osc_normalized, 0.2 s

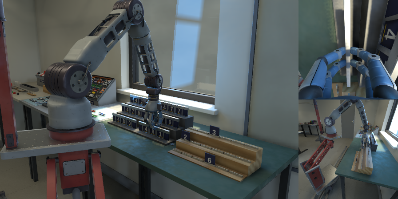R 529 -428 66, 0 0 -100, 44 -90 0, 6, tips 19 -11 146, 18 11 146, -18 10 145, -18 -12 145. Base. Camera -746 -1 516, 93 -29 -22, -30 -95 0

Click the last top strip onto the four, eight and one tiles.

[0.000, -0.001, 0.005, 0.000, 0.000, 0.000, 0.88, 0.000, -0.044, 0.012, 0.000, 0.055, 0.022, 0.000, 0.054, 0.023, 0.000, -0.055, 0.023, 0.000, 0.000, 0.000]
